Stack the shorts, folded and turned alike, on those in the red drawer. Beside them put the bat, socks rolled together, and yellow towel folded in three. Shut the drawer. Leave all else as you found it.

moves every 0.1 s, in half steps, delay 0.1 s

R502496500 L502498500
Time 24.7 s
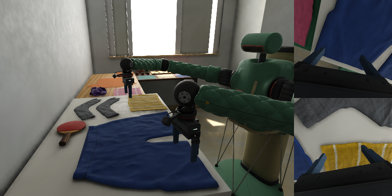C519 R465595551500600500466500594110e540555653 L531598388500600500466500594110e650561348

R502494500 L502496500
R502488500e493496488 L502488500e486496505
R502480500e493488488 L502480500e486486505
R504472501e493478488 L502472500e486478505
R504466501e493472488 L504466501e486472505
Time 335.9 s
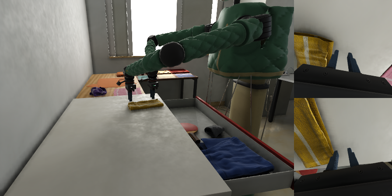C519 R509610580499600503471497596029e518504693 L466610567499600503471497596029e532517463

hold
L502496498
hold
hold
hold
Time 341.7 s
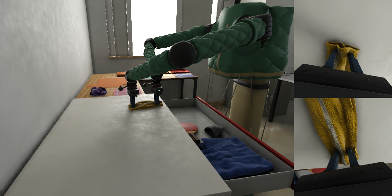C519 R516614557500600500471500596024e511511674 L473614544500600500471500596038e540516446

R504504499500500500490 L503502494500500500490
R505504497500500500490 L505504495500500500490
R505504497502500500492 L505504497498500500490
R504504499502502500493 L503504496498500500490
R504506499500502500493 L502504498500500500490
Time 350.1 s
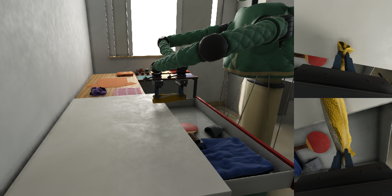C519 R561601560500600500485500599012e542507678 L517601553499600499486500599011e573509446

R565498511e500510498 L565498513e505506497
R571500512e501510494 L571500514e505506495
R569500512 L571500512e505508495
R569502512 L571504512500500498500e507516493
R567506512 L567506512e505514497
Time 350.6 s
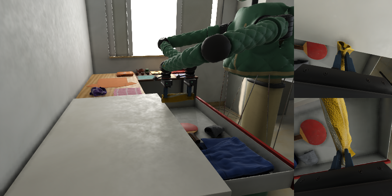C519 R578601563500600499485501599012e542510678 L534601557499600500485500599011e575509444

R561522509 L559520511
R553538510 L551536509
R541550508 L539550508
R528558504 L530560504
R516564502e507540491 L516562502e504538513
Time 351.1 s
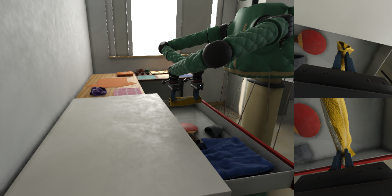C519 R591611566500600500485500599012e544519676 L547611559500600500485500599011e576515443

R508564501 L508564501e502538512
R504566501 L502564500e502538514
R502566500 L504566501e504542515
R502556500 L502554500e502532514
R504546501 L504546501e502528512
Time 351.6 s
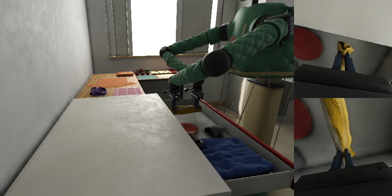C519 R592629566501600500485500599012e546530674 L548628559500600500485500599011e577525446

R502532500500502502500 L502534500e501522510
R502522500 L502522500e501516508
R502512500 L502510500e499510506
L500500500
hold
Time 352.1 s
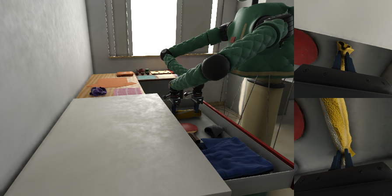C519 R592636566500600500485500599012e547535673 L548636559500600500485500599011e578530448

hold
R502502500 L502502500
R502508500 L502506500
R504512501 L504510501
R506512501 L504512501
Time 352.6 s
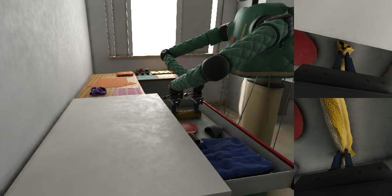C519 R592637566500600500485500599012e548536673 L548637559500600500485500599011e578531448

R510510501 L510510501
R514506502 L514506502
R516504502 L518504503
R518504503 L518504503
R518504503 L518504503
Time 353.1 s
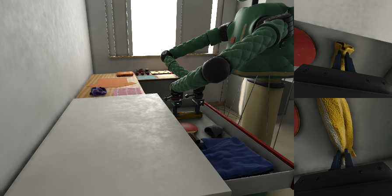C519 R595640566500600500485500599012e549538673 L551640560500600500485500599011e578533448

R516504502 L516504502
R516504502 L516504502
R516504502 L516504502e499504504
R516504502 L514504502e499502504
R512504502 L512502502e499504504
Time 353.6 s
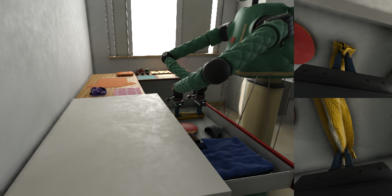C519 R599641567500600500485500599012e550541673 L555641560500600500485500599011e579535448

R508502501 Le500504502
hold
hold
L502498500
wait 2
R498504500 L498504500
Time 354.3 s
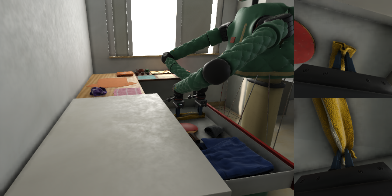C519 R600642567500600500485500599012e550542672 L556642560500600500485500599011e579535448

R496510499 L494508499
R496508499 L496506499
Re497494495
hold
hold
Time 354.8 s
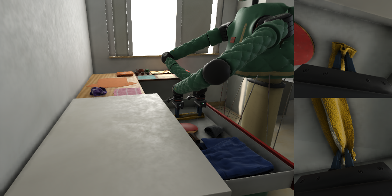C519 R599643567500600500485500599012e550542672 L555643560500600500485500599011e579536449

hold
L500500500
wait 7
R502500500
hold
hold
R502500502500500500510 L500500500500500500511
R500500502
R498500500500502500518 L500500500500502500508
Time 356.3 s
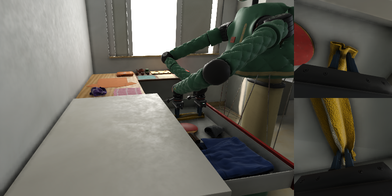C519 R599643567500600500484500599012e550541672 L555643560501600500485500599022e579536449

R498500500 L498498500
R498500500500500500508 L498498500500500502508
R498500500 L498498500
R498500500500500500507 L498500498500500500507
R498500500
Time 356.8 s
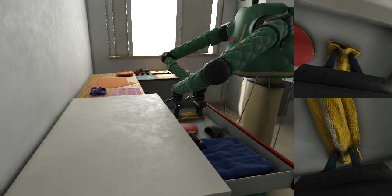C519 R598643567500600500485500599045e550541672 L554643560500600500485500599044e579536449

R498500500500500502508 L498500500500500500508
R498500500
R498500500500500500508 L498498500500500500508
R498500500 L498500500
R498500500 L498500500
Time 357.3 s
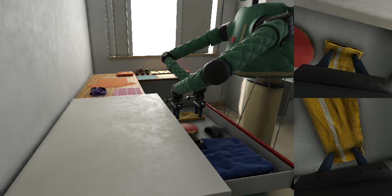C519 R597643566500600500485500599060e550541672 L553644560500600500485500599060e579536449

hold
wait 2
R500496500 L502496500
R500486500e500486500 L502486500e499490504
R502472500e500472500 L500472500e499476504
R502460500e500460500 L500458500e499464504
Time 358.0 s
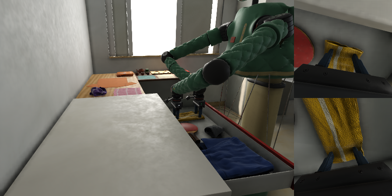C519 R597642566500600500485500599061e550540672 L553643560501600500485500599060e579535449

R504448501e498454500 L504448501e500458502
R502444500e498452502 L504444501e498456500
R502454500e498456500 L502454500e500462502
R502460500e500458500 L500460500e499464504
R502456500e500456500 L500456500e499460504
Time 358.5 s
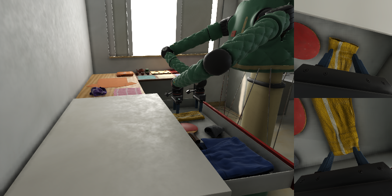C519 R597630566500600500485500599061e549529672 L553631560500600500485500599060e579524449

R502456500e500456500 L502454500e499458504
R502454500e498454500 L504452501e499458504
R502456500e498456500 L504456501e499462504
R502458500e500458500 L502460500e499464504
R502460500e500458500 L500460500e499462504
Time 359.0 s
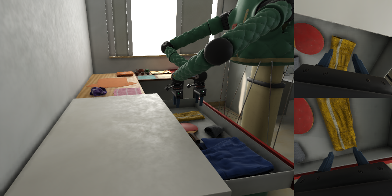C519 R597619566500600500485500599061e549517672 L553619560500600500485500599060e579512449

R502458500e500456500 L500458500e499460504
R502464500e500460498 L502464500e499464506
R502476500e500470498 L504476501e499474506
hold
hold
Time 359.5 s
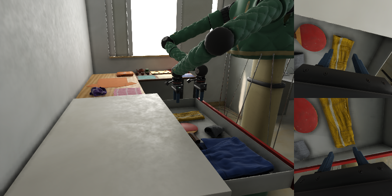C519 R597610566500600500485500599061e550508672 L553610560500600500485500599060e579502449

hold
hold
hold
R501494508 L509492491500500502497
R500490516 L517488478499500504493
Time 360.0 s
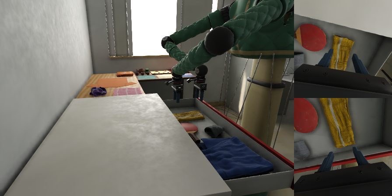C519 R597610566500600500485500599061e550508672 L553610560500600500485500599060e579502449

R497486524 L525484465499500506500
R495484532 L532480458499500508494
R494478544e504468545 L544476446499500510500e532482448
R491476551e505462551 L551474439498500512494e537480441
R490474557502502500500e508460558 L558476436498500514500e545484438
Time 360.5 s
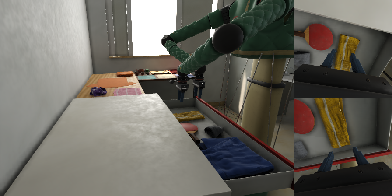C519 R595607574500600500485500599061e551503680 L560606550494600499485500599047e585499439

R489474561e513462563 L563482438498500516493e549492438
R487470565e517456567 L565486441497500518500e553496441
R489472565e518458569 L567492445497500518493e556502448
R487470565e522454570 L568494449497500520500e556508451
R484472566500500500503e526454570 L574498452497500522494e559514456
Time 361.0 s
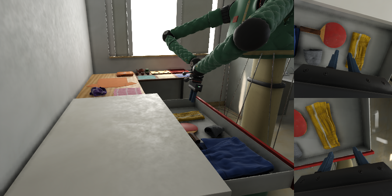C519 R592600590500600500486500599061e555493698 L576602534479598497485499599027e599497422

R485472564e528454569 L573500456495500523500e558518460
R486472567500500500505e533454567 L575502456495500523494e562520463
R484472566 L577504459497500524500e566524465
R484472566e550468574 L578504461496500526494e565526469
R484472566e556472575 L580504465496500528500e562530475
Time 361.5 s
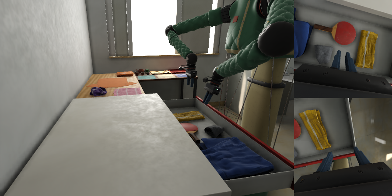C519 R587593607500600500486500599066e564481717 L595603522460591494485500599015e617502411

R486474569502500500504e556470571 L580506467496500528500e561532481
R484474568e568480573 L579508471496500530500e561536485
R482472570e576482574 L581510473496500530491e558540492
R484474568e569474565 L582514480496500530500e551544499
R485474564500500500504e559468553 L579520483496500530500e543550510
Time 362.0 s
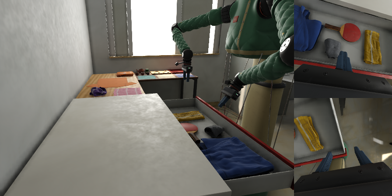C519 R583586626500600500486500599070e582475738 L616605514438578491485500599000e634512405

R486478557e552470544 L574532489496500530500e536558517
R486480553500500500503e547474535 L568544492496500528500
R486480553 L553558494497500522500e552560520
R486480553 L535568495498500516500e573554511
R489486545 L519568497e576542505
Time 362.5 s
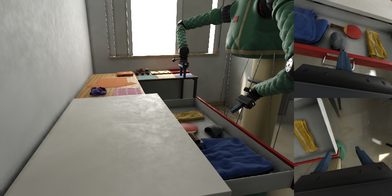C519 R578581641500600500485500599077e598467751 L634615511421560489485499599000e646527410

R493490533502500500504 L502558498500500502500e564528501
R495494523 L492546497e553518500
R496496514 L491534495e541512498
R499496506 L494516497e523504497
hold
